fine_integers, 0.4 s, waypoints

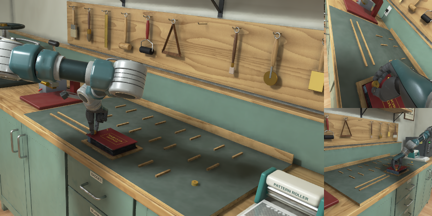R 437 -241 72, 3 1 -100, 98 22 3, 14, tips 14 30 125, 24 58 125, 6 60 125, -10 43 57, -22 42 52. Base. Camera -762 -842 612, 92 24 -31, 28 -96 6
43739,-24052,7215,19531,24414,352,1419,1409,2970,12498,2370,5827,12549,625,5950,12548,-1027,4269,5664,-2170,4156,5158,0,0,0

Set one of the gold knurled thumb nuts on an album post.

43417,-24171,7205,22702,21564,254,22,1638,4167,12206,2219,5048,12304,617,5182,12199,-1033,4184,5861,-2104,4113,5250,7,-5,5
